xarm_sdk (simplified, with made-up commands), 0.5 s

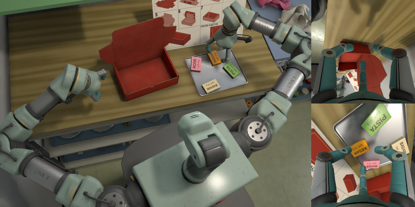R 435 -433 83, 0 0 -100, -36 93 0, 64, tips 0 -40 146, 35 20 146, -35 20 146. L 498 103 141, 30 -30 -91, 70 71 0, 53, tips 0 35 147, 30 -17 146, -30 -17 146. Base. Camera -37 176 1116, 34 -22 -91, -47 -88 4
right.set_servo_cartesian([434.8, -433.1, 82.6, 179.9, 0.0, -158.7])
right.set_gripper_position(381)
right.move_thumb(0.0, -39.7, 146.4)
right.move_index(34.6, 19.7, 146.5)
right.move_middle(-34.8, 19.9, 146.2)
left.set_servo_cartesian([498.1, 103.4, 141.2, 180.0, 24.9, 135.5])
left.set_gripper_position(317)
left.move_thumb(0.0, 34.8, 146.5)
left.move_index(29.8, -17.3, 146.1)
left.move_middle(-29.7, -17.3, 146.3)
base.move(0.0, 0.0, 0.0)

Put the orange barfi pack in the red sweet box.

right.set_servo_cartesian([433.9, -432.4, 43.9, 179.8, -0.1, -159.9])
right.set_gripper_position(382)
right.move_index(35.3, 19.8, 146.7)
right.move_middle(-34.9, 19.9, 146.2)
left.set_servo_cartesian([498.2, 104.5, 140.9, 180.0, 24.9, 135.5])
left.set_gripper_position(318)
left.move_thumb(0.0, 35.0, 146.7)
left.move_index(29.8, -17.1, 145.9)
left.move_middle(-29.9, -17.5, 146.4)
